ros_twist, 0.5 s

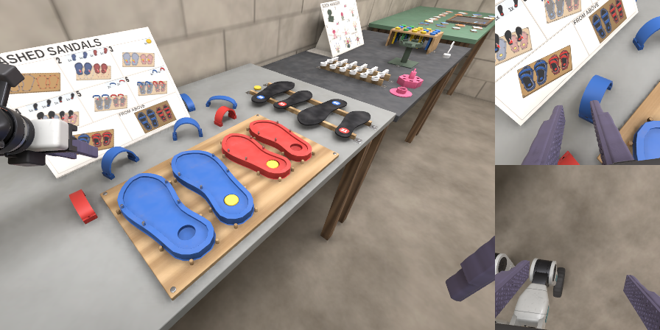R 339 -270 119, 0 0 -100, 0 -100 0, 128. L 455 490 102, 63 23 -74, 35 -94 1, 35. Base. Camera 151 22 433, 72 20 -66, 26 -96 0

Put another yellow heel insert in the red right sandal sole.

right_twist: {linear: {x: 0.000, y: 0.000, z: 0.000}, angular: {x: 0.00, y: 0.00, z: 0.00}}
right_gripper: {position: 0.128}
left_twist: {linear: {x: -0.091, y: 0.271, z: 0.001}, angular: {x: 0.00, y: 0.00, z: 0.51}}
left_gripper: {position: 0.035}
cmd_vel: {linear: {x: 0.000, y: 0.000}, angular: {z: 0.000}}
